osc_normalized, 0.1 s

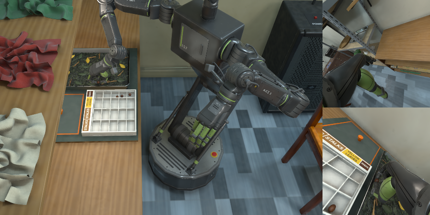R 435 -306 60, 2 -3 -100, 78 -62 4, 2, tips 17 33 106, 18 58 108, 7 43 68, -10 41 61, -21 40 55. L 463 375 384, 0 0 -100, -100 0 0, 96, tips 15 12 123, 21 -106 124, 4 -106 125, -13 -107 122, -28 -104 102. Base. Camera 1019 697 1231, -47 -44 -77, -72 69 5

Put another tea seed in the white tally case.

[-0.002, 0.128, -0.025, -0.004, 0.001, 0.064, 1.00, 0.000, 0.000, 0.000, 0.000, 0.000, 0.000, 0.000, 0.000, 0.000, 0.000, 0.000, 0.000, 0.000, 0.000, 0.000, 0.001, 0.003, -0.001, 0.000, 0.000, 0.000, -1.00, 0.000, 0.000, 0.000, 0.000, 0.000, 0.000, 0.000, 0.000, 0.000, 0.000, 0.000, 0.000, 0.000, 0.000, 0.000, 0.000, 0.000, 0.000]
